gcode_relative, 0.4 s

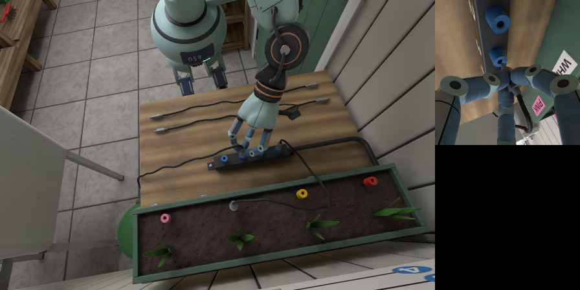R 562 16 863, 33 -42 -85, 69 -51 52, 5, tips 0 -7 144, 12 6 145, -11 5 145. Base. Camera 747 -68 1353, -40 4 -92, 28 96 -8

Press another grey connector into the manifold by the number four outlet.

G91 G1 X-0.4 Y0.2 Z-5.0 A-0.2 B0.2 C0.0 S5.9
